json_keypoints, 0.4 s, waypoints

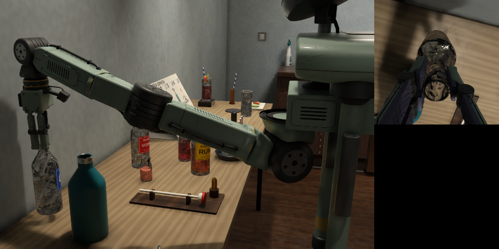R 873 67 238, -1 0 -100, 21 -98 0, 26. Base. Camera 218 947 558, 26 -93 -26, -96 -26 0
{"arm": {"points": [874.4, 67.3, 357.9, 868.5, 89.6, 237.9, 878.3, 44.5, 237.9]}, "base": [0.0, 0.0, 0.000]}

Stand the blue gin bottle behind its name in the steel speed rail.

{"arm": {"points": [840.7, 50.7, 437.0, 838.3, 60.2, 317.0, 842.6, 40.5, 317.1]}, "base": [0.1, 0.1, 0.000]}
